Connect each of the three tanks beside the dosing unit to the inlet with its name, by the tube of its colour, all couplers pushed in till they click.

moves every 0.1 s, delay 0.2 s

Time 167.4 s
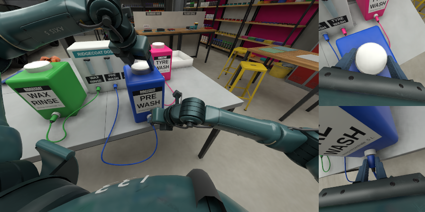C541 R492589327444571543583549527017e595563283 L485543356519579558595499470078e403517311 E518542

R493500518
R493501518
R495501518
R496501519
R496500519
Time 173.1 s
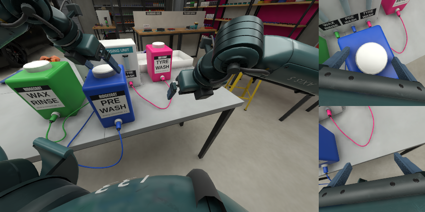C541 R524556329487582556597500523110e603530281 L452540348515582555596500473110e383530291 E518542

L500460497506494499500e507482506
L501458498506493499500
L501460498505494499500
L501466499504495499500
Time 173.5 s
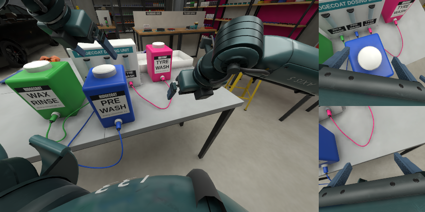C541 R524556329487582556597500523110e603530281 L452523347511577563598500482110e386523293 E518542

L501475500503497499500
L501484500
L501492500501499500500
hold
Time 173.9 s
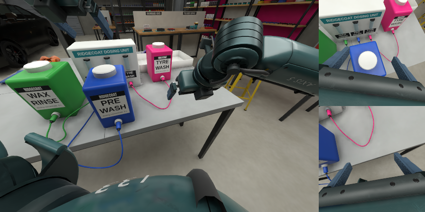C541 R524556329487582556597500523110e603530281 L452514347510575566599500486110e389518296 E518542

hold
L500500500
hold
hold
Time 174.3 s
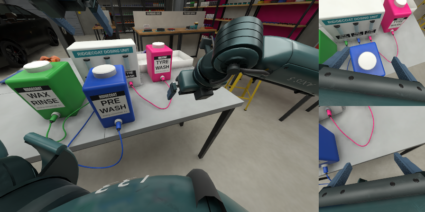C541 R524556329487582556597500523110e603530281 L452513347509574566599500487110e389517296 E518542

hold
hold
hold
hold
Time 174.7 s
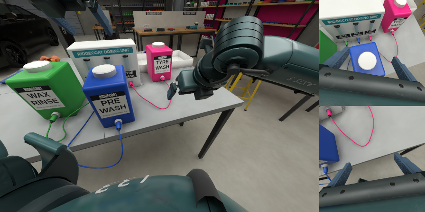C541 R524556329487582556597500523110e603530281 L452513347509574566599500487110e389517296 E518542

hold
hold
hold
hold
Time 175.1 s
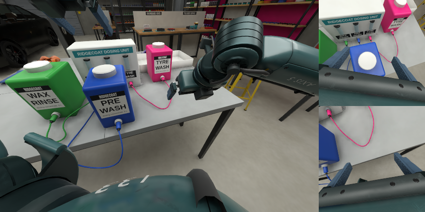C541 R524556329487582556597500523110e603530281 L452513347509574566599500487110e389517296 E518542

done
